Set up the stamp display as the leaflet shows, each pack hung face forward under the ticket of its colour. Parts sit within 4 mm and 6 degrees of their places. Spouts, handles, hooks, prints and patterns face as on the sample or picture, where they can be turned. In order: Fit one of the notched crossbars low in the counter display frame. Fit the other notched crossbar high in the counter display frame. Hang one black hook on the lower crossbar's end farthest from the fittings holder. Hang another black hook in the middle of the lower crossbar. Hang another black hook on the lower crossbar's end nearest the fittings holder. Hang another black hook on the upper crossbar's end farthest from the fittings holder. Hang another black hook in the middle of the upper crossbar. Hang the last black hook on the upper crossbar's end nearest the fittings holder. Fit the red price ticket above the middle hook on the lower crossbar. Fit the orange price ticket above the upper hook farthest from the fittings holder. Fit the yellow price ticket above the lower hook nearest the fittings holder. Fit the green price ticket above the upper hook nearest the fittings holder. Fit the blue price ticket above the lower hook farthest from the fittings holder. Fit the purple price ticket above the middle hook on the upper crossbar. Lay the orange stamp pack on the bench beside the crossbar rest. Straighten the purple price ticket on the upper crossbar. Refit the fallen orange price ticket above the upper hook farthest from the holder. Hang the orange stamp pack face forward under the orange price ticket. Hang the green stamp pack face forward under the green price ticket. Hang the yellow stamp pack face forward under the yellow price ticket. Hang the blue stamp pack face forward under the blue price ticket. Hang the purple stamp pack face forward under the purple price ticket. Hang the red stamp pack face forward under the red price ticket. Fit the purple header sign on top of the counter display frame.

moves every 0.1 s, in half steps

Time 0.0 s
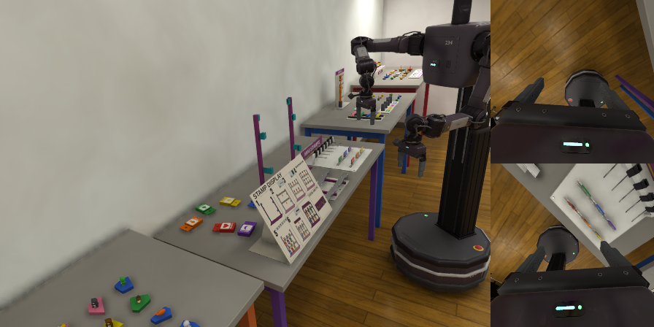C523 R649640683500600500472500596110e662547750 L663668577500600500472500596110e742623608

R502498500 L502498500
B500500497
B502501490
B504502481
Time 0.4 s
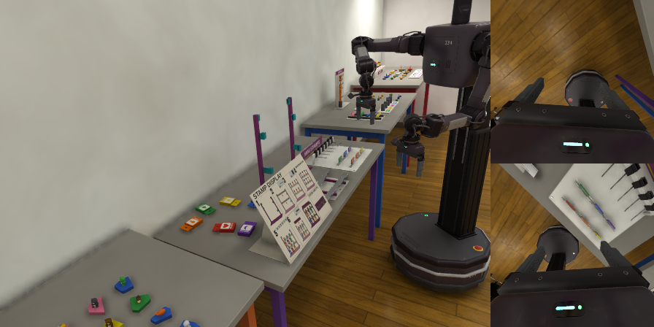C523 R649640684500600500474500597110e663547751 L661668579500600500474500597110e741623608

B505503471
B507503462
B509503454
B510504446
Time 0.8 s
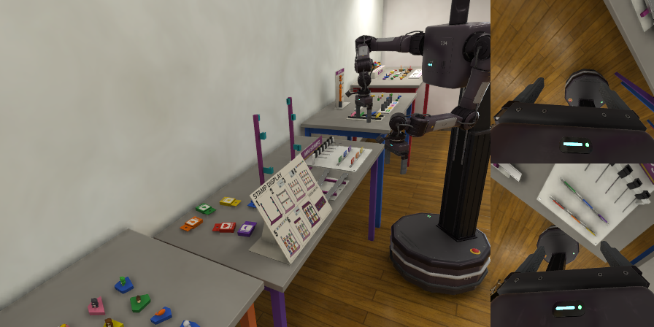C523 R650640695500600500486500599110e671547759 L648668589500600500486500599110e733623608

R502500500 L502500500 B510505439
B512505434
B513505429
B514506425
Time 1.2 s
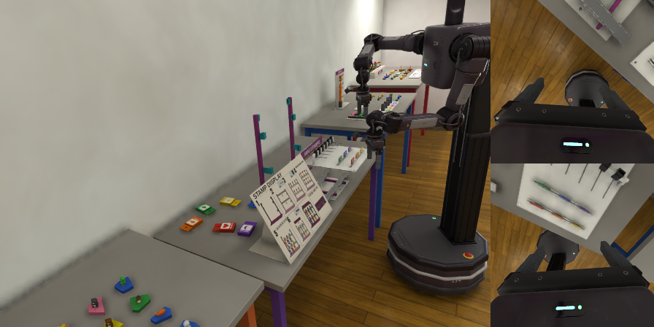C523 R655640713500600500507500600110e688547771 L631668610500600500507500600110e719623610

B514506422
B514506421
B514506420
B515506421
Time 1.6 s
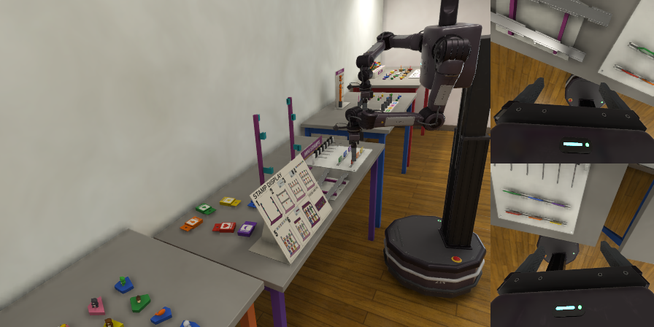C523 R666640733500600500531500595110e712547780 L617668638500600500531500595110e702623617

B514506423
B513506427
B513505431
B512505436
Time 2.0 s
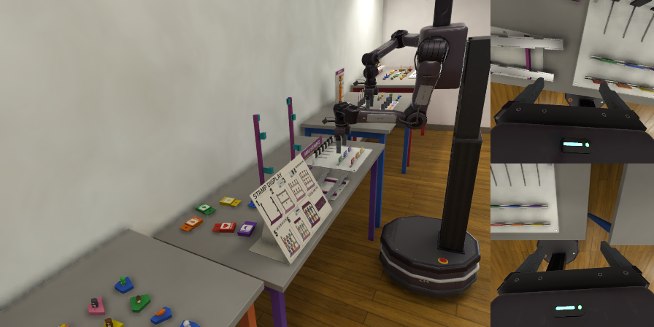C523 R679640747500600500551500586110e735547784 L611668666500600500551500586110e689623627

B510505442
B509504449
B508503458
B506503467
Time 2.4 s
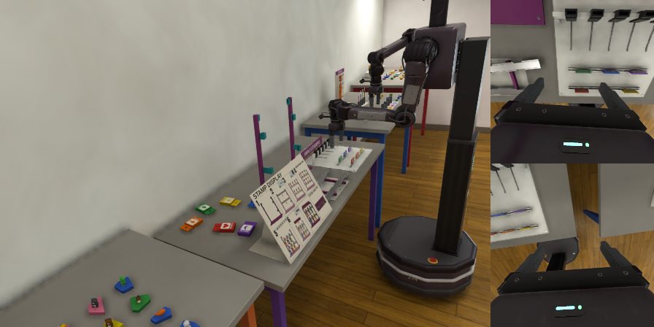C523 R689640756500600500563500577110e751547783 L610668685500600500563500577110e681623635

B504502475
B503501484
hold
hold
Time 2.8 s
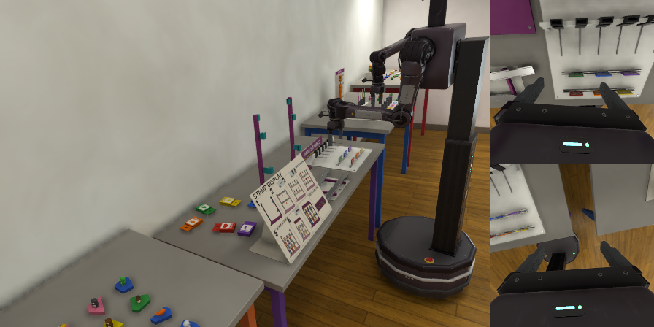C523 R692640758500600500566500575110e757547782 L610668690500600500566500575110e678623639

hold
hold
hold
hold
E508500
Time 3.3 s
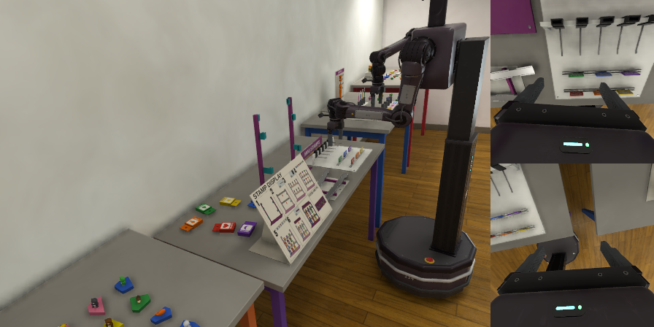C523 R692640757500600500566500575110e757547782 L610668690500600500566500575110e679623638

E531500
E564500
E596500
E616500
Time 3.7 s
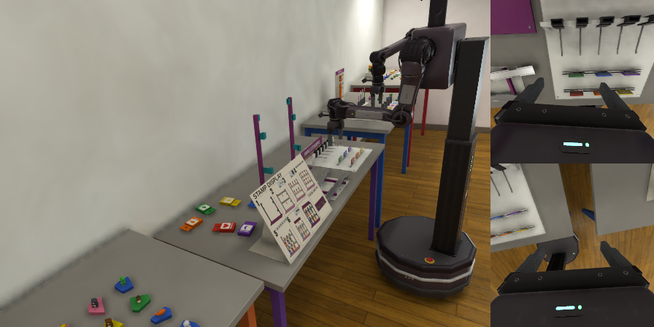C523 R692640757500600500566500575110e757547782 L610668690500600500566500575110e678623638

E620500
E605500
E574500
hold
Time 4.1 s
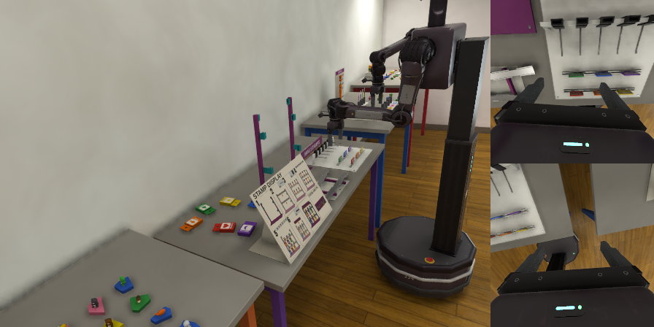C523 R692640757500600500566500575110e757547782 L610668690500600500566500575110e678623638

hold
hold
hold
hold
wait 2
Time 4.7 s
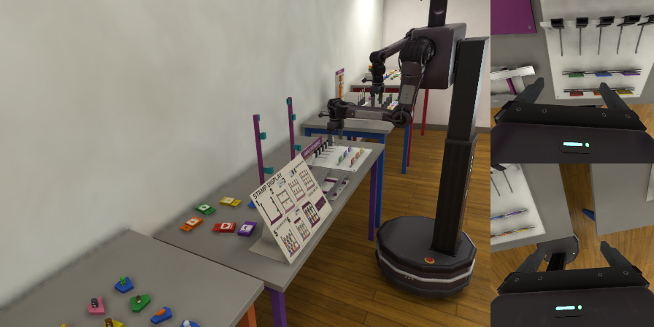C523 R692640757500600500566500575110e757547782 L610668690500600500566500575110e678623638

R482470510502490508500 L491514471497510505460
R463440525504480518500 L481528445496520509460
R452422531505476521500 L475534428494528512460
R448414532505472523500 L474536422494532512500
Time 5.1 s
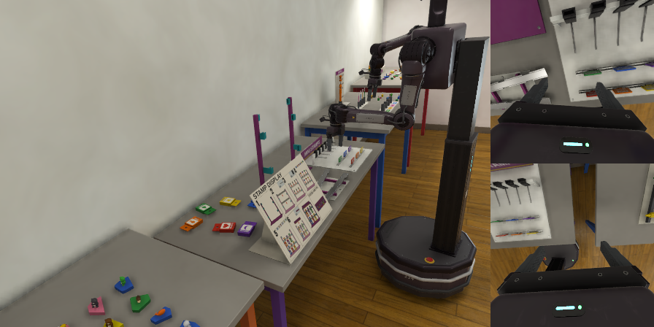C523 R684627763487599501554506584110e761544782 L606674678493600496577508563087e677624630

R445410537505470523500 L474536420494532512460
R447410539505470523500e517474494 L472534422496532509469
R450408540505470523500e513472493 L474530424495534507500
R450408542507470521500 L477528425495534507500
